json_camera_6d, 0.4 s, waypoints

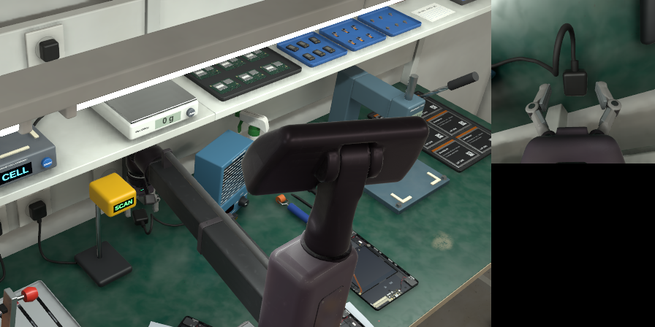R -268 125 1818, -6 85 53, -92 16 -36, 60. Camera 1260, 10 -80 -60
{"arm": {"position": [-0.268, 0.125, 1.818], "rotation": [0.389, 0.509, -0.768, -0.919, 0.156, -0.363], "gripper": 0.060}}

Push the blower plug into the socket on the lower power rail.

{"arm": {"position": [-0.270, 0.138, 1.828], "rotation": [0.389, 0.509, -0.768, -0.919, 0.156, -0.362], "gripper": 0.060}}
